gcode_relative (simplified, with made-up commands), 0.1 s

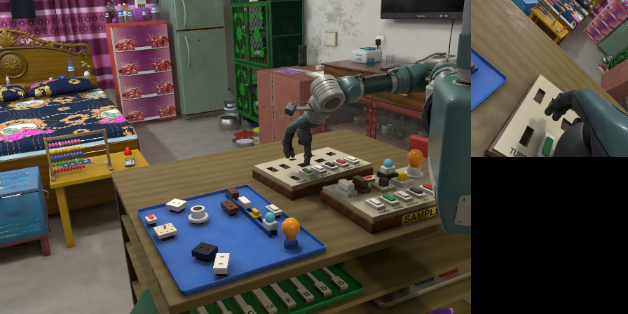R 414 -411 109, 0 0 -100, 74 -67 0, 62, tips 15 9 124, 24 85 126, 6 85 125, -10 40 66, -21 39 60. Base. Camera 190 749 528, 32 -89 -33, -95 -32 -6

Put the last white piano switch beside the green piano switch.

G91 G1 X4.3 Y21.2 Z-2.2 A0.0 B0.0 C-0.3 S61.5
